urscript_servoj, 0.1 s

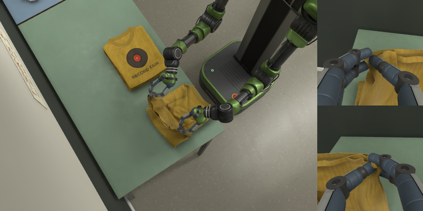R joints -12 23 90 45 -55 62, 779 -18 1035, 91 11 -39, 12 -99 0, 0, tips 0 2 144, 12 6 149, -12 17 145. L joints 8 20 95 56 -66 54, 773 211 1035, 92 -4 -39, -4 -100 0, 0, tips 0 6 146, 12 -6 148, -12 -7 147. Torso joints 610. Base. Camera 1084 471 2715, -17 -24 -96, -80 60 -1
servoj([-0.2101, 0.4038, 1.5762, 0.7915, -0.9544, 1.0835]) # right
rq_move(255) # right
set_thumb([0.000, 0.002, 0.144]) # right
set_index([0.012, 0.006, 0.149]) # right
set_middle([-0.012, 0.017, 0.145]) # right
servoj([0.1386, 0.3548, 1.6543, 0.9717, -1.1599, 0.9354]) # left
rq_move(255) # left
set_thumb([0.000, 0.006, 0.146]) # left
set_index([0.012, -0.006, 0.148]) # left
set_middle([-0.012, -0.007, 0.147]) # left
set_torso([0.610])
set_base([0.000, 0.000, 0.0000])

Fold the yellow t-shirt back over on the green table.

servoj([-0.2219, 0.2891, 1.7024, 0.8055, -0.9288, 1.0559]) # right
set_thumb([0.000, 0.008, 0.140]) # right
set_index([0.012, -0.008, 0.142]) # right
set_middle([-0.012, 0.016, 0.145]) # right
servoj([0.1497, 0.2387, 1.7771, 0.9988, -1.1446, 0.8961]) # left
set_thumb([0.000, -0.006, 0.140]) # left
set_index([0.012, 0.005, 0.143]) # left
set_middle([-0.012, 0.004, 0.143]) # left
set_base([0.000, 0.000, 0.0001])
